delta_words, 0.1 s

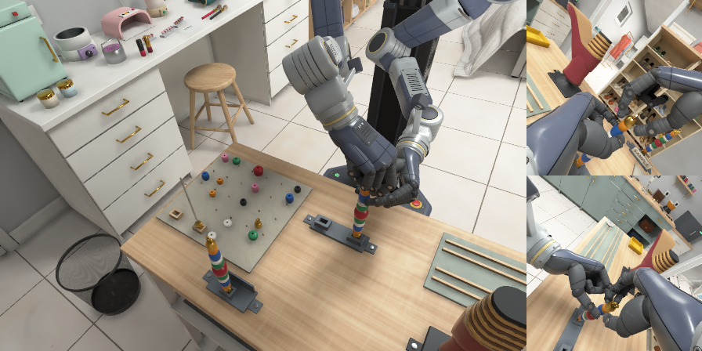R 145 459 419, -1 100 0, 79 1 -61, 22, tips 15 28 124, 24 66 126, 7 65 125, -10 41 66, -21 39 60. L 151 497 421, -93 18 -32, -32 0 95, 5, tips 16 -33 124, 16 -62 125, 7 -45 63, -10 -43 56, -22 -41 51. Base. Camera 652, -7 71 70, 100 9 0

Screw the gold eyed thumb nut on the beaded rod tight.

R away 1 ccw 19 tipright 1 close 8t500505500i500494500m500495500r500500500l500500500 L right 0 tipaway 0 close 5t501486495i502513496m500500500r500501500l501501500 B500500500
